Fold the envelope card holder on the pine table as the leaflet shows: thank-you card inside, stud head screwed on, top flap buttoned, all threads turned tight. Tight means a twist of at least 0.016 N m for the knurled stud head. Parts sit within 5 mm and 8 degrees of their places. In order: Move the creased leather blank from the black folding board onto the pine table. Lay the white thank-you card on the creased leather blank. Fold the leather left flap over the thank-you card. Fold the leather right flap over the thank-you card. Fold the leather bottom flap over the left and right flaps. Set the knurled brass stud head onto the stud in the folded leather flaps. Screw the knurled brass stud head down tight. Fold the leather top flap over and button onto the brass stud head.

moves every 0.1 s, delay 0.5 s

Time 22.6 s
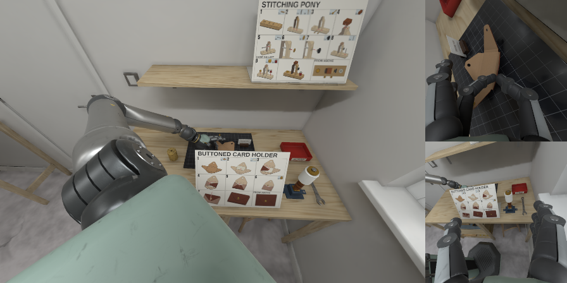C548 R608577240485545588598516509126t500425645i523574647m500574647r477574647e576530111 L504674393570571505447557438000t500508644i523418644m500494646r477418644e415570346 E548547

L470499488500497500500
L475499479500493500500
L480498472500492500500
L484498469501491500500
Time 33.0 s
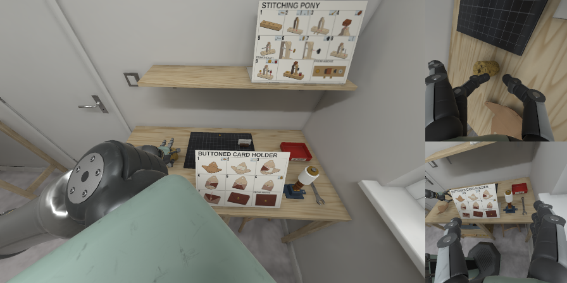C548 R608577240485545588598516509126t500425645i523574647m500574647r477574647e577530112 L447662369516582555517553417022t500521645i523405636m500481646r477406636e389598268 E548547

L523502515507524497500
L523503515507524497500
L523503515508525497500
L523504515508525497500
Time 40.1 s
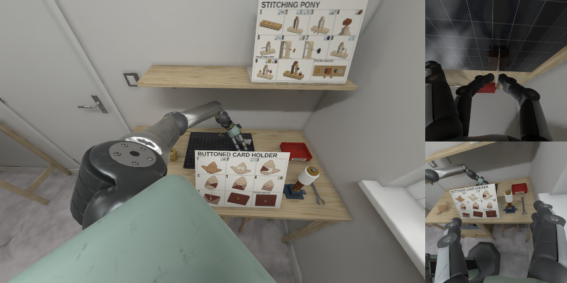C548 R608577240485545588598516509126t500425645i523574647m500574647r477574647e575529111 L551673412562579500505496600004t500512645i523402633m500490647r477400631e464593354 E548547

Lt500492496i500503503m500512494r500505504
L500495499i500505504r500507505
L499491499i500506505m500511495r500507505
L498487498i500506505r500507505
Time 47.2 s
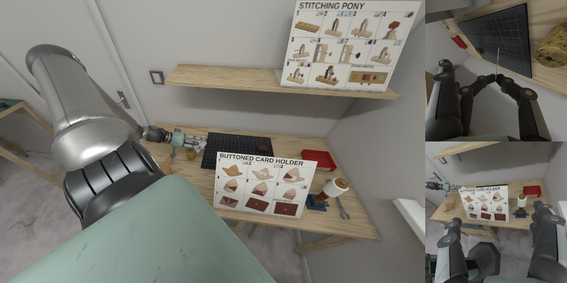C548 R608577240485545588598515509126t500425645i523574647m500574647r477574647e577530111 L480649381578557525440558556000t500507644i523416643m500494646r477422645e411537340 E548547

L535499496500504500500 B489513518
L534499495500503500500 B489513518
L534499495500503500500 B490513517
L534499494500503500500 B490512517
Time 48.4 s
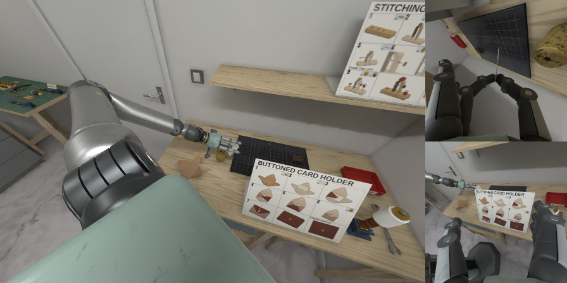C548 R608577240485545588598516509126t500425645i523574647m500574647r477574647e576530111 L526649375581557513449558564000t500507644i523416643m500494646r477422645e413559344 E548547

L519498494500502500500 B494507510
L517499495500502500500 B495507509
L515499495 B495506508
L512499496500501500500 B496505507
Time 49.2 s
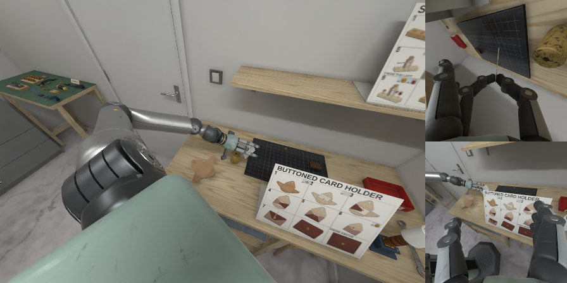C548 R608577240485545588598515509126t500425645i523574647m500574647r477574647e576530111 L546649371582557507454558568000t500507644i523416643m500494646r477422645e420577347 E548547

L508499496500501500500 B500500501
L509499495 B499502502
L507499495500501500500 B499503503
L506499495 B499504504
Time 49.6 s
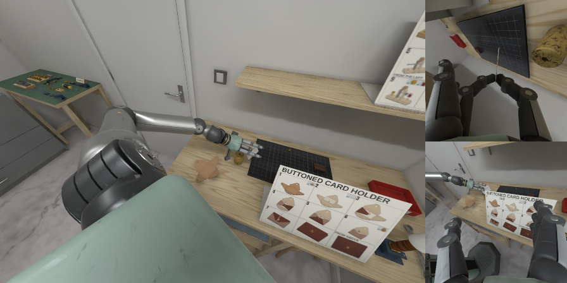C548 R608577240485545588598516509126t500425645i523574647m500574647r477574647e576530111 L550649369582557506455558568000t500507644i523416643m500494646r477422645e422581347 E548547

L508500494500501500500 B499505506
L512500493500502500500 B499507507
L514499492 B499508508
L516500490500502500500 B498509509
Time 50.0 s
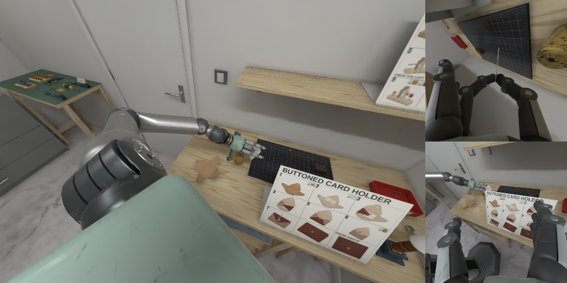C548 R608577240485545588598516509126t500425645i523574647m500574647r477574647e576530111 L553649368582557505456558569000t500507644i523416643m500494646r477422645e423583348 E548547

L518499488500503500500 B498510511
L520499486 B497511512
L521499485500502499500 B497512513
L523499484500503499500 B497513513
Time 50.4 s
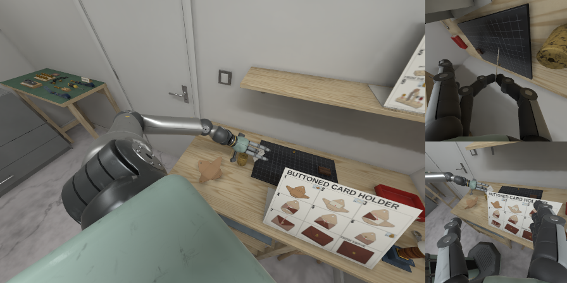C548 R608577240485545588598516509126t500425645i523574647m500574647r477574647e576530112 L559649365582557503457558570000t500507644i523416643m500494646r477422645e428588348 E548547

L523499484500503500500 B498514514
L525499484500503500500 B497514515
L526500481500503500500 B497515516
L526499480500503500500 B497515516
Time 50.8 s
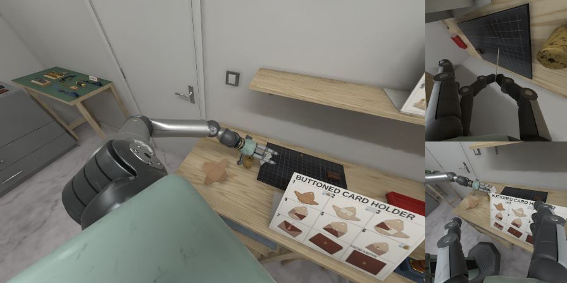C548 R608577240485545588598516509126t500425645i523574647m500574647r477574647e576529111 L566649360582557501459558571000t500507644i523416643m500494646r477422645e434592348 E548547

L527499479500503500500 B497516516
L528499479500504500500 B496516517
L527499478500504500500 B496516517
L526499478500503500500 B496516517
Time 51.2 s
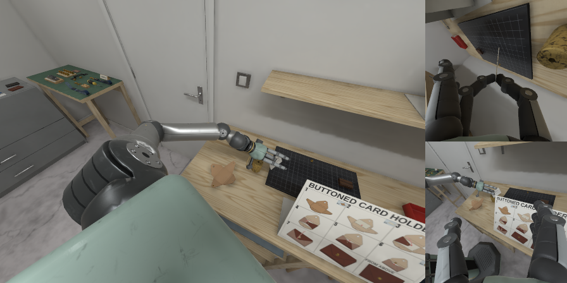C548 R608577240485545588598516509126t500425645i523574647m500574647r477574647e576530110 L577649353582557497463558573000t500507644i523416643m500494646r477422645e443598348 E548547

L526498477500503500500 B497516517
L527499477500503500500 B497516518
L526499477500503500500 B497516517
L525499477500504500500 B496516517
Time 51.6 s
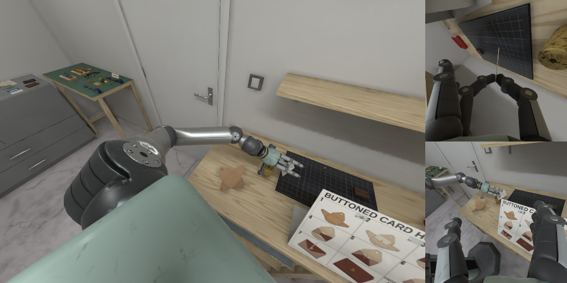C548 R608577240485545588598516509126t500425645i523574647m500574647r477574647e575529111 L591649342582557492467558575000t500507644i523416643m500494646r477422645e456605347 E548547

L523498478500504499500 B496516516
L522499477500503499500 B497515516
L522499478500503500500 B497514515
L521499480500503500500 B497514515
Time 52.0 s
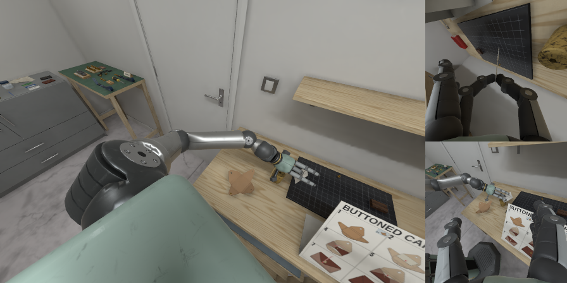C548 R608577240485545588598516509126t500425645i523574647m500574647r477574647e575529110 L602649333581557488470558576000t500507644i523416643m500494646r477422645e467608345 E548547

L519499480500502500500 B497513514
L517499481500502500500 B498512513
L516499483500502500500 B498511511
L515499483500502500500e519497495 B498511511
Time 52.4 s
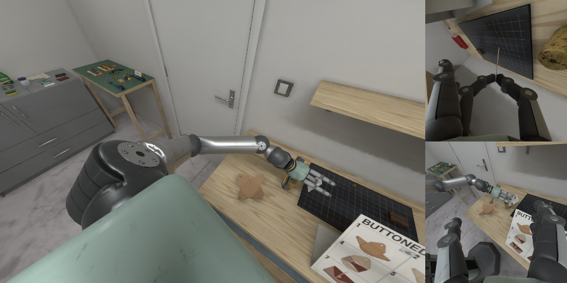C548 R608577240485545588598515509126t500425645i523574647m500574647r477574647e576529110 L613649323581557484475558578000t500507644i523416643m500494646r477422645e479611342 E548547

L512499485500502500500 B498510510
L510498488500502500500 B498508509
L508499489500502500500 B498507507
L507499490 B499506506
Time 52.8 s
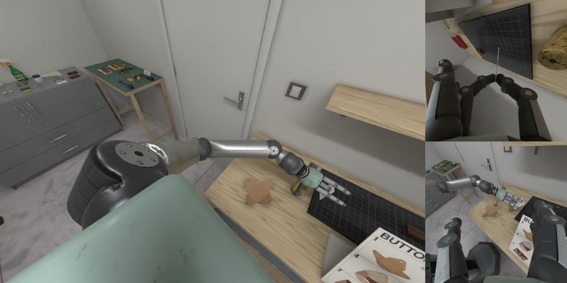C548 R608577240485545588598516509126t500425645i523574647m500574647r477574647e575529111 L621649315580557481478558579000t500507644i523416643m500494646r477422645e488612339 E548547

L506499492500501499500 B499505505
L504498495 B499503504
L502499497 B500502502
L500499498
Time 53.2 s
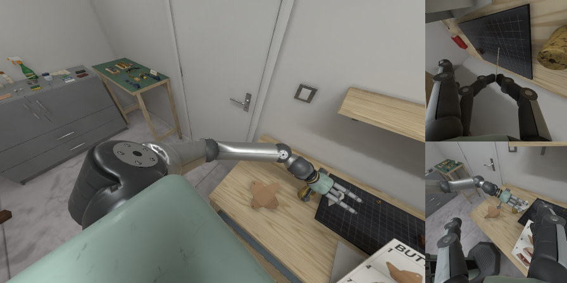C548 R608577240485545588598516509126t500425645i523574647m500574647r477574647e575529111 L627649308579557478480558579000t500507644i523415643m500494646r477422645e495611336 E548547

hold
hold
hold
hold
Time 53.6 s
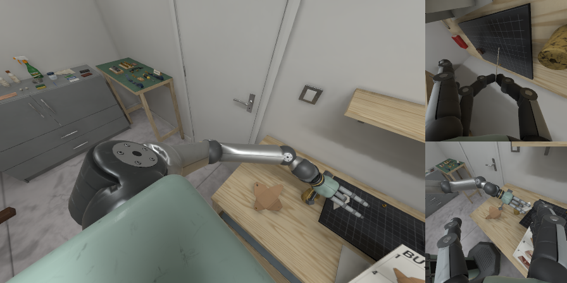C548 R608577240485545588598516509126t500425645i523574647m500574647r477574647e575529111 L630649305579557477481558579000t500507644i523415643m500494646r477422645e498611335 E548547

Ri500501499r500501499
Ri500508497r500508497
Ri500517492r500517492 L499499500
Ri500524486r500524486
Ri500519487r500519487
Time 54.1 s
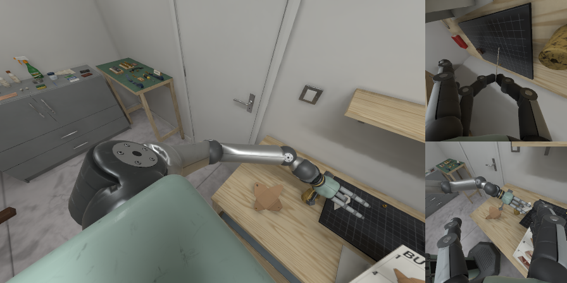C548 R607577240485545588598516509126t500425645i523574647m500574647r477574647e575529112 L630649305579557478481558579000t500507644i523415643m500494646r477422645e498611335 E548547

Ri500514489r500514489 Lt500492497m500510496r500501500
hold
hold
Lt500493497m500510496
R498500500500500501500t500503500m500498500 L497499500t500494497
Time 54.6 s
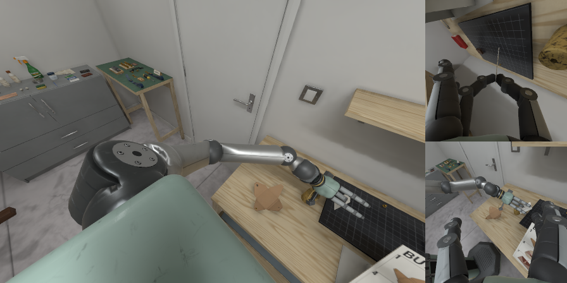C548 R608577240485545588598516509126t500425645i523589640m500574647r477589640e575529111 L630649305579557478481558579000t500507644i523415643m500494646r477422645e498611335 E548547

R497502502500501505500t500506500m500494500 L495499501
R494504504499503511500t500509500m500491500 L490500502499499500500t500493496m500511495
R491508506498504519500t500511500m500490500 L484501504498498500500
R489512509497506527500t500510500m500489500 L479501505498497500500
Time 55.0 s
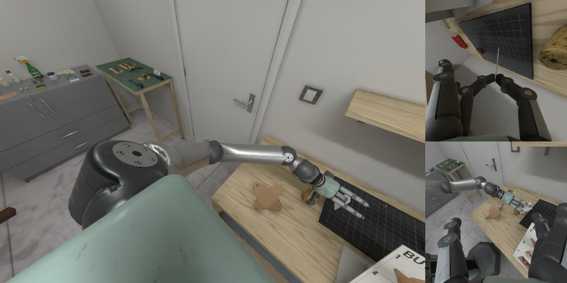C548 R608577240485545588598516509126t500424645i523602630m500574647r477602630e575529112 L630649305579557478481558579000t500507644i523415643m500493646r477423645e498611335 E548547

R487515511496507534500t500508500m500489500 L473503507498496500500
R486517512495508538500t500506499m500489499 L469503508497496500500
R485517512494509539500t500506499m500489499 L468503508497496500500
R485518512493509539500t500506500m500489500 L468503508497496500500
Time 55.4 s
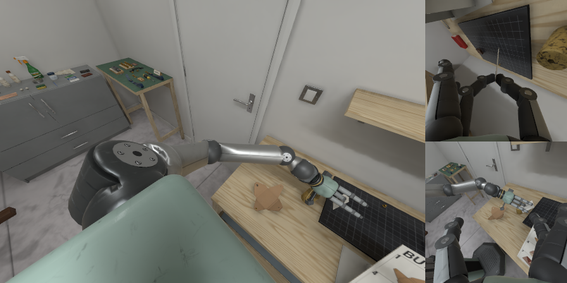C548 R606579241482544588596528506117t500431645i523602629m500566647r477602629e578531112 L627649306579557478480559579000t500507644i523415643m500493646r477423645e494612336 E548547

R485518511493508538500t500507500m500489500 L467503508497496500500
R486518511493508539500t500508500m500489500 L467503508497496500500
R486518511492509539500t500509500m500488500 L468503508497496500500
R486519511492508538500t500509500m500488500 L468504508497496500500
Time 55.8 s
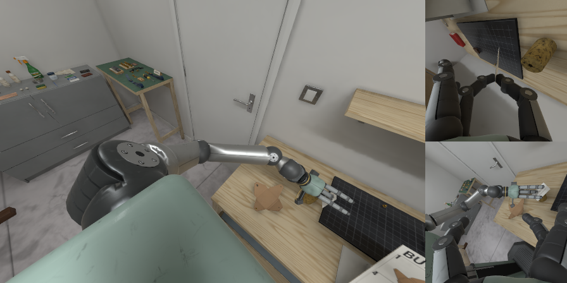C548 R602585246471537588574567496097t500440646i523602629m500555647r477602629e585537114 L618650308580556480476561576000t500507644i523415643m500493646r477423645e485614338 E548547

R486519511492508538500t500509500m500488500 L468504509497496500500
R486518511493508538500t500509500m500488500 L468503508497496500500
R486519511493509539500t500509500m500488500 L468504507497496500500
R486519510493509539500t500509500m500488500 L469507507497496500500
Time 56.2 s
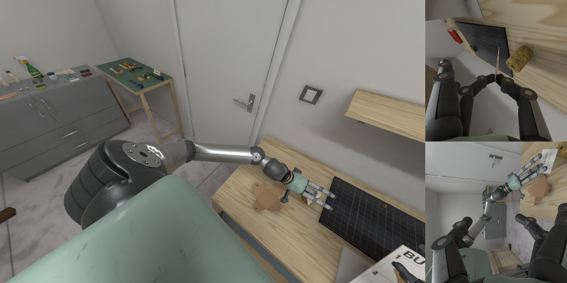C548 R596593251463526589521596481077t500447645i523602629m500542646r477602629e594544118 L604652312581556483471564571000t500507644i523415643m500493646r477423645e470615340 E548547

R486519509493508538500t500510500m500488500 L471512507498497499500
R487519509494508538500t500512500m500489500 L474518506499498500500e476494498
R487519510494509539500t500512500m500495500 L477523504e482496497
R487519510494509539500t500513500m500496500 L482524502e486499496
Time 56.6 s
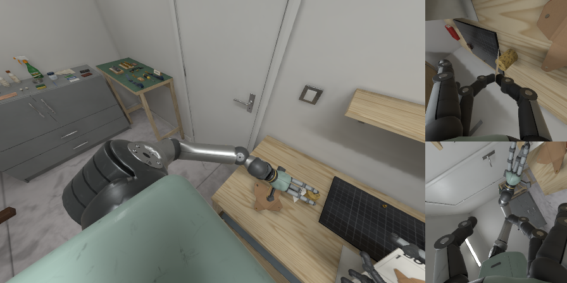C548 R591602256463513592462588472054t500456645i523602629m500528647r477602629e601553122 L590654316582555485467567566000t500507644i523415643m500493646r477423645e456614341 E548547

R487519509495509539500t500513500 L486521501
R487520509496509539500t500513500 L489517501
R487520509496509539500t500503499m500496499 L492511500
R488519509497509539500t500511495i500497503m500483492r500497503e497536515 L495505500
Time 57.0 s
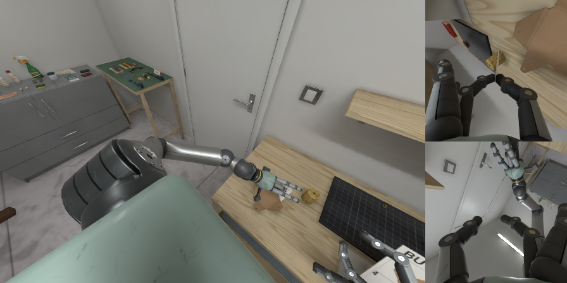C548 R586610260470502595416548473031t500466645i523602629m500515647r477602629e605565127 L578659319583555487464569562000t500507644i523415643m500493646r477423645e443611340 E548547

R488519509497509539500t500503500i500501500m500501500r500501500
R487520509498510539500t500503499m500499499
R487521508498510539500t500510496i500498502m500489494r500498502
R487520509499510539500t500500501i500500499m500505502r500500499
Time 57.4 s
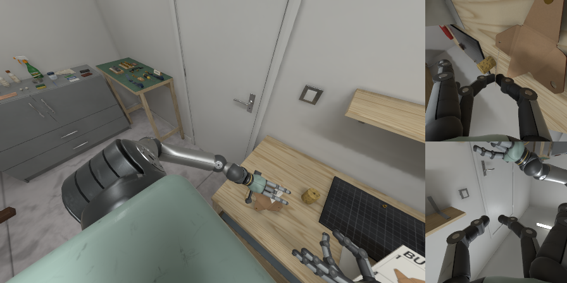C548 R580620265487494599403482486011t500482646i523602629m500511647r477602629e606583134 L571669320583555487463569562000t500507644i523415643m500493646r477423645e438611338 E548547

R488520509500511538500t500500501i500501499m500502502r500501499
R488521509500511538500t500499501i500499500m500503502r500499500
R488521509500511538500t500500501i500503497m500505502r500503497
R488522509501512539500e474532516
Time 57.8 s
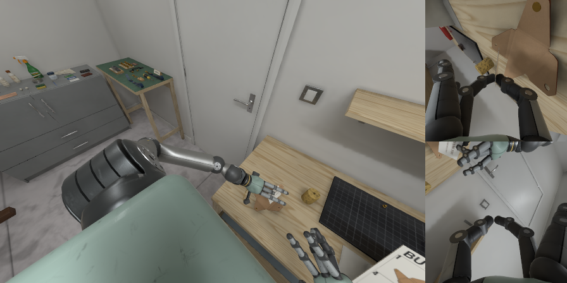C548 R576628269503494600424435498002t500486644i523602629m500506645r477602629e604595138 L571670320583555487463569562000t500507644i523415643m500493646r477423645e438611338 E548547

R488522509502513538500i500503498m500504501r500503498e472531517
R487522509502514537500e469529516
R487522510503515538500i500504496r500504496
R488523510504515537500i500503497r500503497
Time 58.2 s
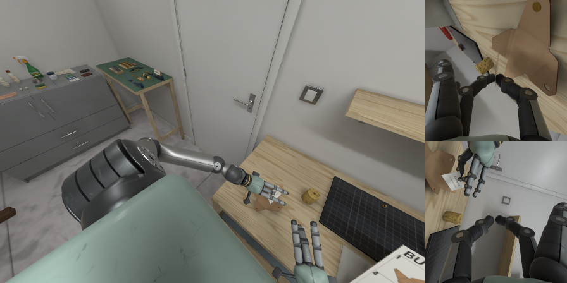C548 R572638273520501598474404506001t500487644i523599632m500506645r477599632e595612144 L571670320583555487463569562000t500507644i523415643m500493646r477423645e438611338 E548547

R488524510505516537500
R488524510505517536500
R488524510505518535500
R488524509505519533500e466515519
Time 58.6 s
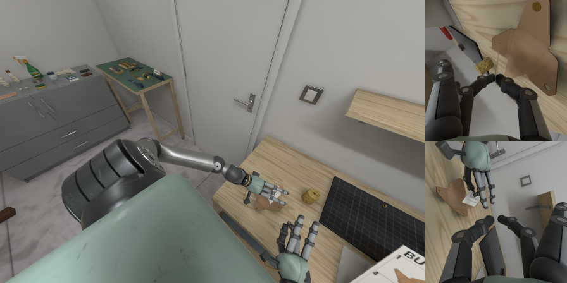C548 R567648277535514593533406502005t500487645i523600632m500510647r477600632e582625151 L571670320583555487463569562000t500507644i523415642m500493646r477423645e438611338 E548547

R490522508505518529500
R492517507504514522500
R494511504502509515500
R497505501501505509500
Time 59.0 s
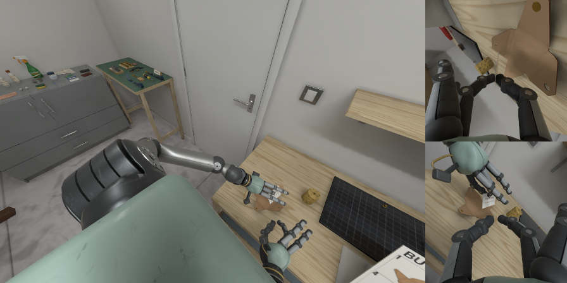C548 R562660282544530585576438482006t500487645i523602629m500511647r477602629e566635158 L571670320583555487463569562000t500507644i523415642m500493646r477423645e438611338 E548547

R499502499
hold
hold
hold
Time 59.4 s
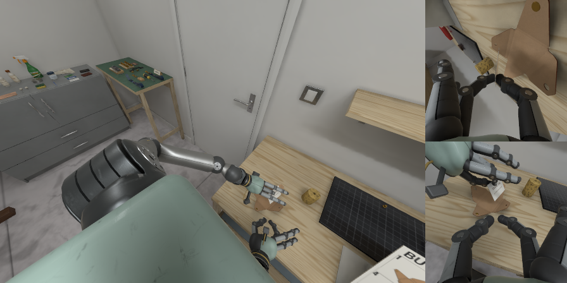C548 R558670286549544575587477456006t500487645i523603629m500511647r477603629e553640165 L571670320583555487463569562000t500507644i523415642m500493646r477423645e438611337 E548547

R500499499
hold
R500498498
hold
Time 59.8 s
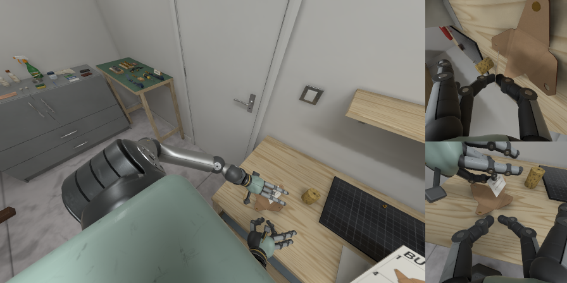C548 R557671287549547573587484452006t500487645i523603629m500511647r477603629e551641166 L571670320583555487463569562000t500507644i523415642m500493646r477423645e438611338 E548547

Lt500494498m500512495
hold
L501500499
hold
L499502498
L497506498501500499500
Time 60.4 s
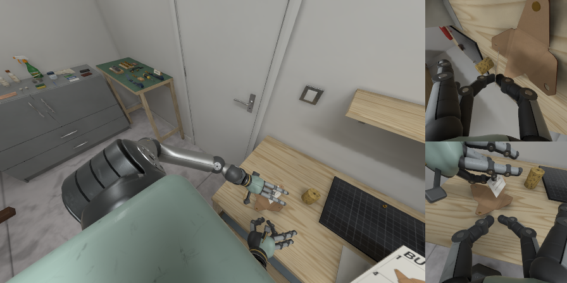C548 R557671286549547573587484452006t500487645i523603629m500511647r477603629e551641166 L571670320583555487463569562000t500507644i523415642m500493646r477423645e438611338 E548547

L496512497501499498500
L495517497501499498500
L496517497
L497513497501500499500
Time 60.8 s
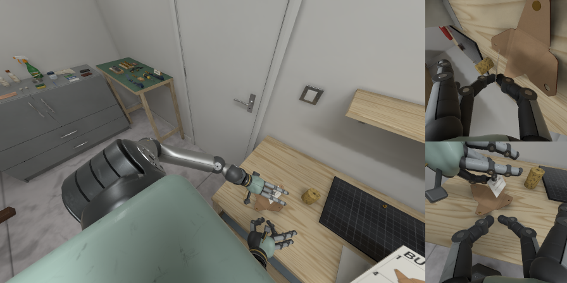C548 R557671286549547573587484452006t500487645i523603629m500511647r477603629e551641166 L571671320583555487463569562000t500508645i523415642m500494646r477423645e438612337 E548547

L499509498
L499506498m500509496
L499503499t500497499i500499499m500504499
Lt500501500i500499500m500499500
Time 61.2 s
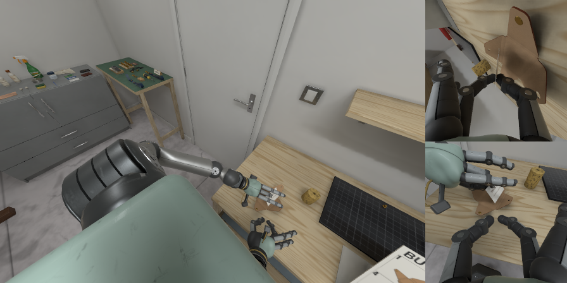C548 R557671286549547573587484452006t500487645i523603629m500511647r477603629e551641166 L569677319584553489464569563000t500508645i523415642m500494646r477423645e437613335 E548547

hold
Lt500501500i500498499
Lt500501500m500500499
Lt500503500i500498499m500498500r500497499
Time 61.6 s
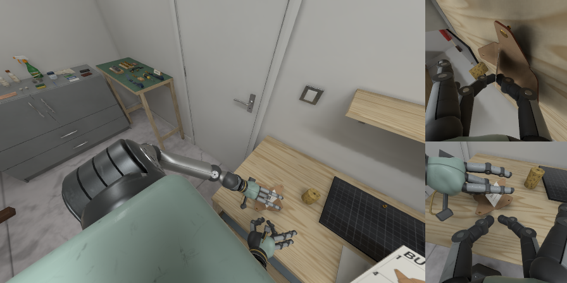C548 R557671286549547573587484452006t500487645i523603629m500511647r477603629e551641166 L569681319584553489465569563000t500508645i523414642m500494646r477423645e437615333 E548547

Lt500505500m500495500
Lm500496500
Li500492495r500488493
Li500490493r500486492
Li500493495r500485490
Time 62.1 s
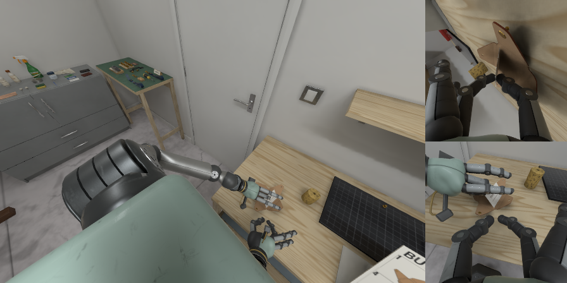C548 R557671286549547573587484452006t500487645i523603629m500511647r477603629e551641166 L569681319584553489465569563000t500509645i523414642m500492646r477423645e437615333 E548547

Li500490492r500488491
L498497501r500490493
L496495505i500493494
L494493508r500496497
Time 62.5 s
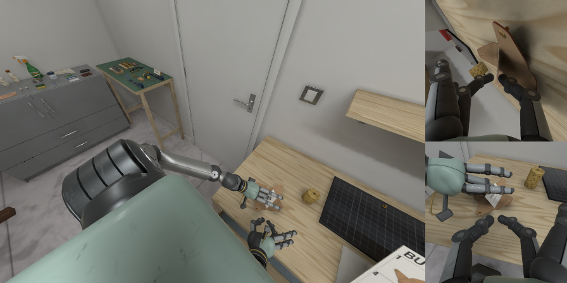C548 R557671286549547573587484452006t500487645i523603629m500511647r477603629e551641166 L569681319584553489465569563008t500514645i523412641m500488646r477418643e437615333 E548547

L494491510t500498500
L497491508494499501500t500498499m500501499
L502491505486499503500t500495498i500501501m500506498r500502502
L507490504481498506500t500499500i500500499m500501501r500499500
